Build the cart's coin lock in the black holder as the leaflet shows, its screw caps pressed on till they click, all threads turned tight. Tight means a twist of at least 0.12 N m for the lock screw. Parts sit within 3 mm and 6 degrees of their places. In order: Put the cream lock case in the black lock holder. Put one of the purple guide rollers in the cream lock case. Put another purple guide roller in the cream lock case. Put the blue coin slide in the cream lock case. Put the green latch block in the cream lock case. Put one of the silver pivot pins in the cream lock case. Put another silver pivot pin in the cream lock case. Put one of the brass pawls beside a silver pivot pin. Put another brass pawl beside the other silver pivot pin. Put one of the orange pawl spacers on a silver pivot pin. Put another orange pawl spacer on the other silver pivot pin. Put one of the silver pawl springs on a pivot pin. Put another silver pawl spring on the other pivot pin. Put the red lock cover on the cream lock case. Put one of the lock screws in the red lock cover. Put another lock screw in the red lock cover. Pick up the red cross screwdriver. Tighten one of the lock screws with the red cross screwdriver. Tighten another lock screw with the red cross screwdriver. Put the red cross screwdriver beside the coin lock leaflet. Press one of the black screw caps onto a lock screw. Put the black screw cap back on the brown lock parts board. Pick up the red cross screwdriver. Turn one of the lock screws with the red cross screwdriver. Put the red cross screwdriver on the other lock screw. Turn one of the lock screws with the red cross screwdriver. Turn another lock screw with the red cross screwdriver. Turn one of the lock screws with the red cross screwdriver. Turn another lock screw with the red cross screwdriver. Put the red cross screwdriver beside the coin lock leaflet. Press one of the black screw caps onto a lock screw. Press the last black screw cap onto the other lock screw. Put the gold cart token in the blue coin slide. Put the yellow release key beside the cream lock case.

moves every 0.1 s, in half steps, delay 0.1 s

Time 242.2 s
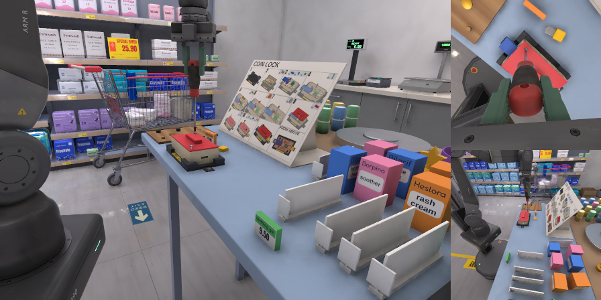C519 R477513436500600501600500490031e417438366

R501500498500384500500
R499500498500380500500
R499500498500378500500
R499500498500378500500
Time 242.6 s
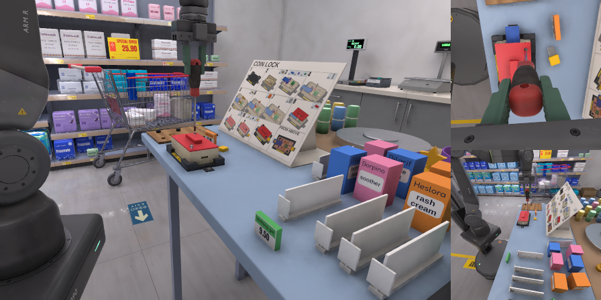C519 R477513436500600500571500570031e417438366

R499498496500378500500
R499498496500380500500
R499498498500380500500
R499500498500378500500
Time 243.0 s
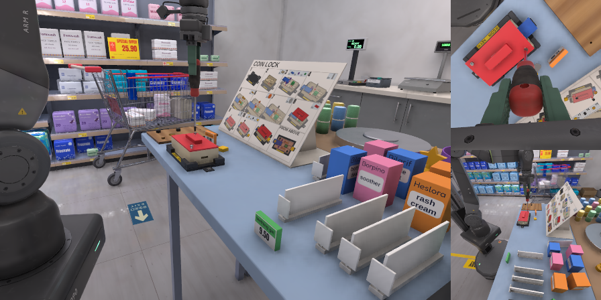C519 R477513436499600500491500600031e417438367

R499500498500378500500
R499500496500380500500
R501498496500380500500
R501498498500378500500
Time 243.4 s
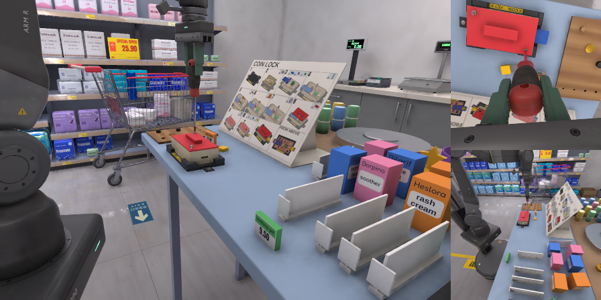C519 R477513435500600499417500555031e417438367

R501498498500378500500
R501500498501378498500
R501500498501378498500
R499498498500378500500
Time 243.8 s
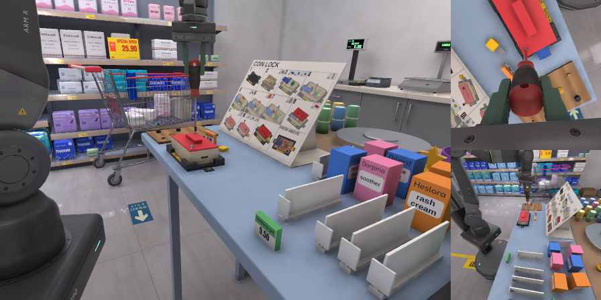C519 R477514436501600499405501469031e417438366

R501498498500380500500
R501498498500380500500
R501500498500378500500
R501500498500388500500
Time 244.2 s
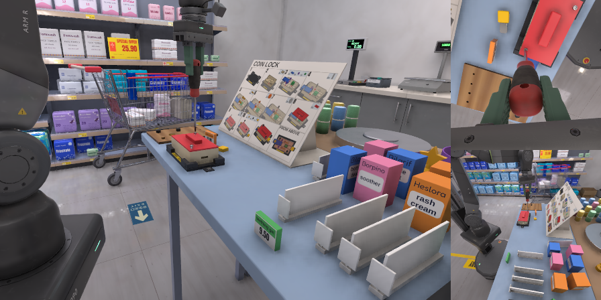C519 R477513436501600500464500407031e417438366

R501506498
R499510498502502501500
R499508498502560501500
R499504498500598500500
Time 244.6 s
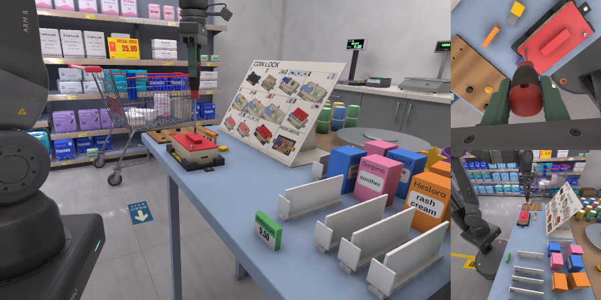C519 R477515435501600500472500404031e417438366

R499504498500616500500
R499504498500622500500
R499504498500622500500
R501504498500622500500
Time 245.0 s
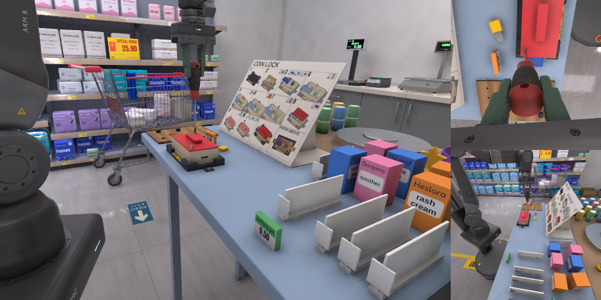C519 R477515435501600500409500458031e417438366

R501504498500622500500
R501504498500622500500
R499504498500622500500
R499504498500622500500
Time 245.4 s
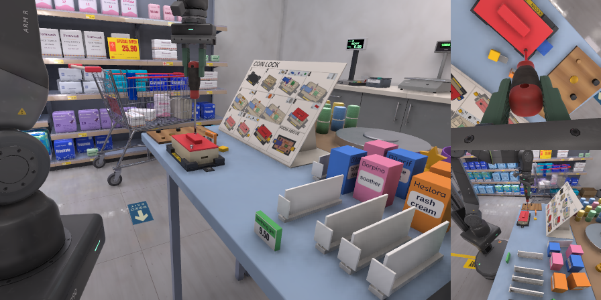C519 R477515435500600500410500544031e417438367

R500504500500620500500
R500504500500620500500
R501506498500622500500
R501506498500622500500
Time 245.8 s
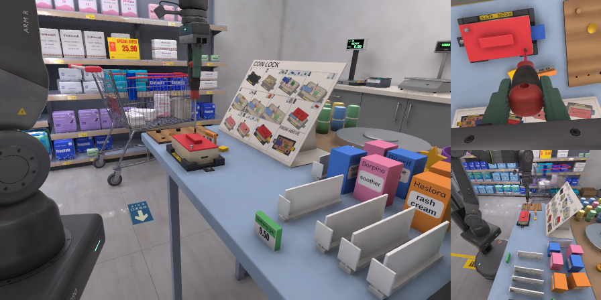C519 R476515436500600500476500597031e417438367

R501506498499622502500
R501506498499622502500
R501506498500622500500
R501506498500622500500
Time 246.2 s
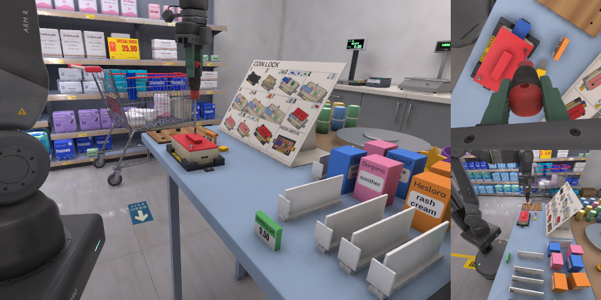C519 R477515436500600501560500580031e418438367

R501506498499622502500
R501506498499622502500
R499506498499622502500
R499506498500612500500
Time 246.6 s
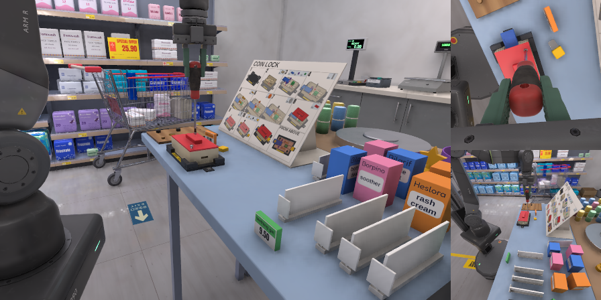C519 R477515436500600501600500505031e417438367

R499506498500572500500
R501506498499530502500
hold
hold
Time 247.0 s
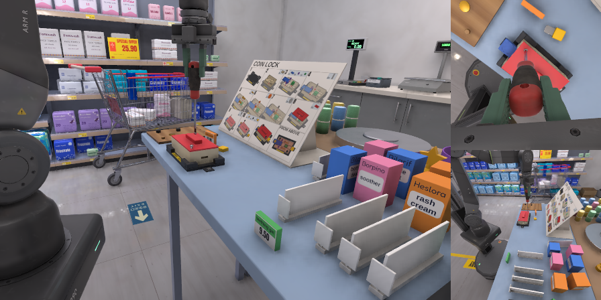C519 R477515436500600501596500473031e418438367

R499494498500498500500
R499486498500486500500
R499488498500446500500
R498496499500406500500
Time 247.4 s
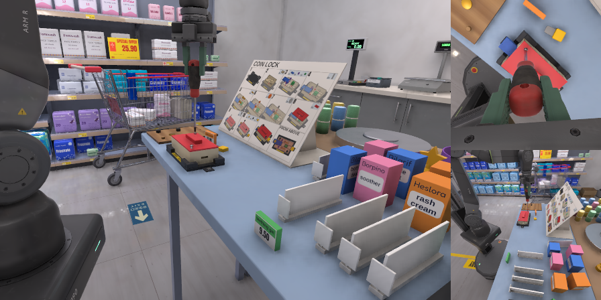C519 R477513436500600501600500491031e417438366

R498500499500384500500
R499500498500380500500
R499500498500378500500
R499498498500378500500
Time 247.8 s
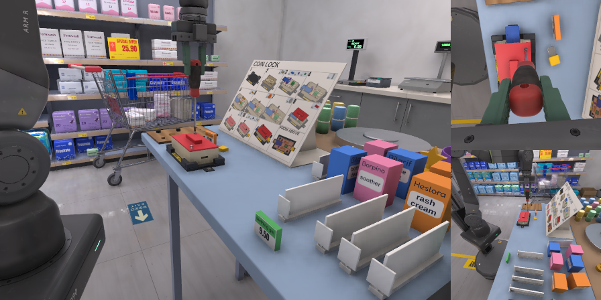C519 R477513436500600500571500570031e417438367

R499498498500380500500
R499498496500380500500
R499500496500378500500
R499500496500378500500
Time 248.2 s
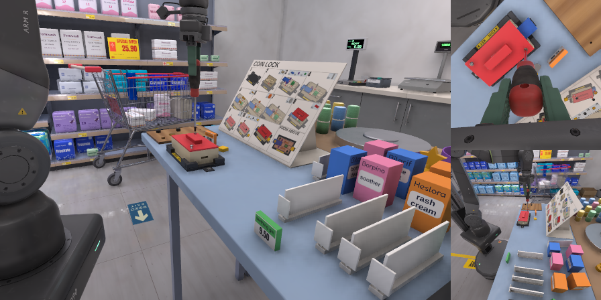C519 R477513436499600500490500600031e417438367

R499500498500378500500
R499498498500380500500
R499498498500380500500
R501498496500378500500
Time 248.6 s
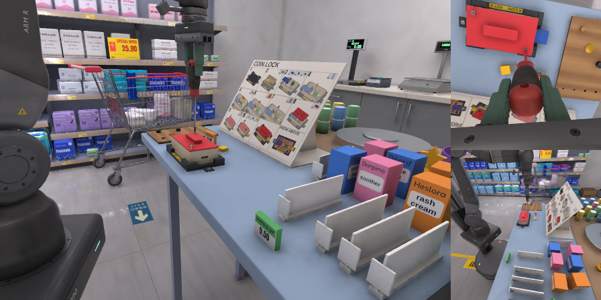C519 R476514436500600499417500555031e417438367

R501500496500378500500
R501500496501378498500
R501498498501378498500
R501498498500380500500
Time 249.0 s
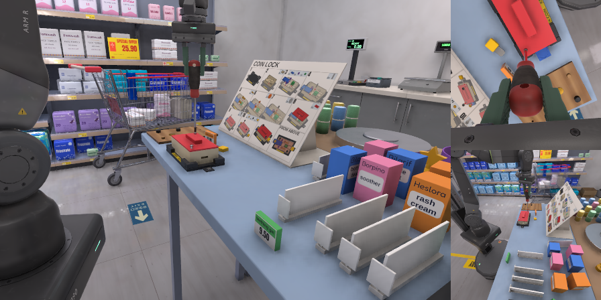C519 R477514435501600499405500469031e417438366

R501500498500380500500
R501500498500378500500
R501498498500378500500
R501500498500388500500
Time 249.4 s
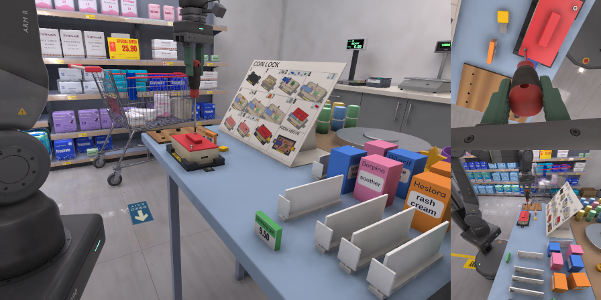C519 R477514435501600500464500407031e417438366

R501504498
R499510498502502501500
R499508498502560501500
R499506498500600500500
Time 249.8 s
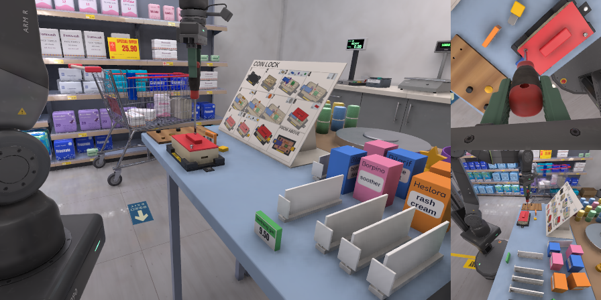C519 R477515435501600500472501404031e417438366

R499506498500618500500
R499506498500620500500
R499506498500620500500
R498506499500622500500
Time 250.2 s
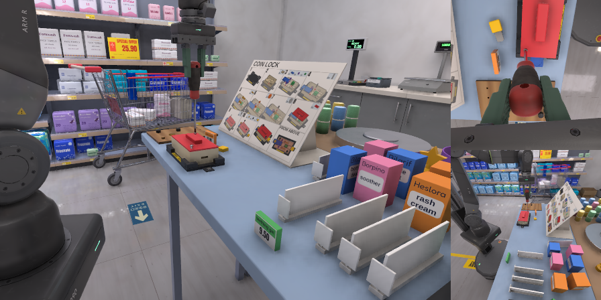C519 R477515435501600500409501458031e417438366

R498506499500622500500
R501506498499622502500
R501506498499622502500
R499506498500622500500
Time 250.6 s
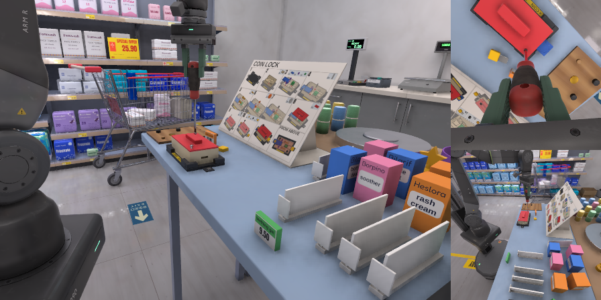C519 R477515435500600500410500544031e417438367

R498506499498620499500
R500506500499620502500
R501506498499622502500
R499506498500622500500
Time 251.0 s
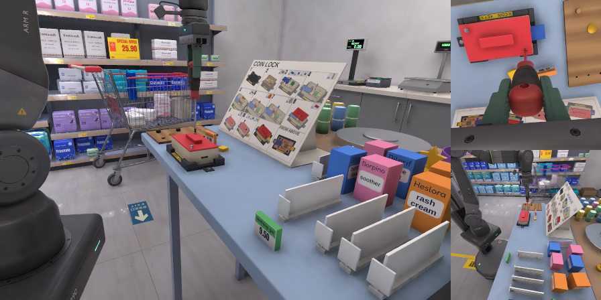C519 R477515436500600500476500597031e418439367

R499506498500622500500
R501506498499622502500
R501506498499622502500
R501506498499622502500
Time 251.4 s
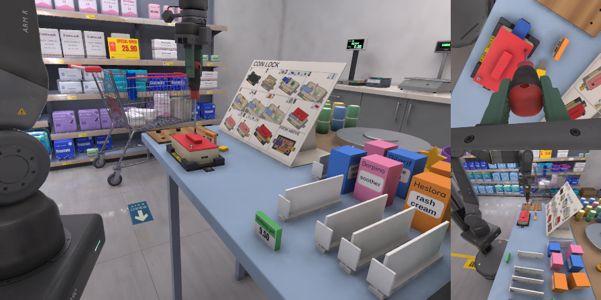C519 R477515436500600501560500580031e417438367

R501506498499622502500
R501506498499620502500
R499506498499620502500
R499506498499614502500
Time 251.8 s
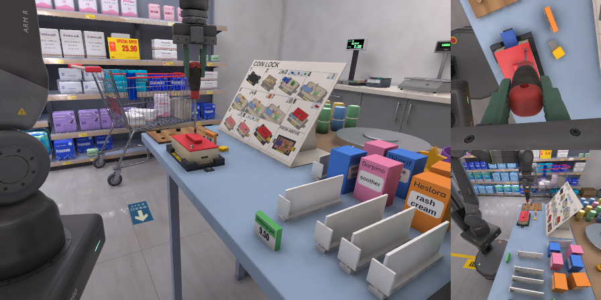C519 R477515436500600501600500506031e417438367

R499506498499574502500
hold
R499506498500506500500
hold
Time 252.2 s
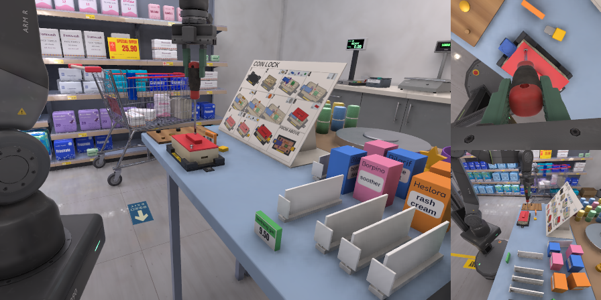C519 R477515436501600501597500474031e417438366

hold
R501496498499498502500
R501486498499488502500
R498488499500448500500
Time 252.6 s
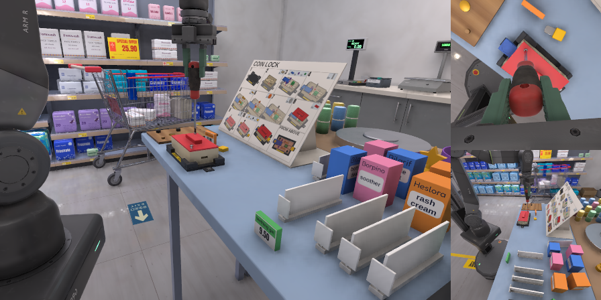C519 R477514436500600501597500477031e417439366

R498496499500404500500
R498500499500382500500
R499500498500380500500
R499498498500380500500
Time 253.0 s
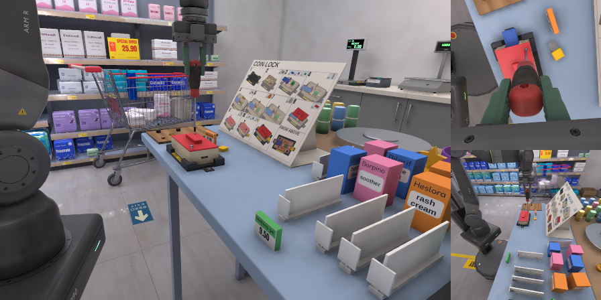C519 R477514436500600500585500552031e418439367

R499498498500378500500
R499500498500378500500
R497500495500380500500
R497498495500380500500
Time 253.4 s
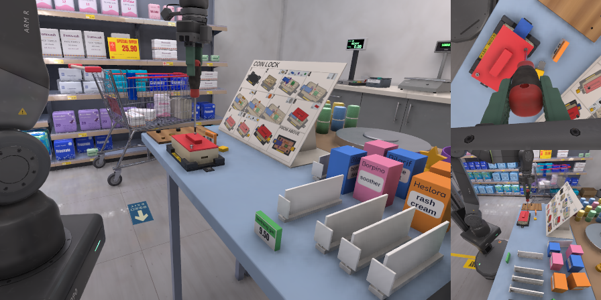C519 R476514436499600500513500599031e418439367

R499498498500378500500
R499500498500378500500
R499500498500378500500
R499498496500380500500
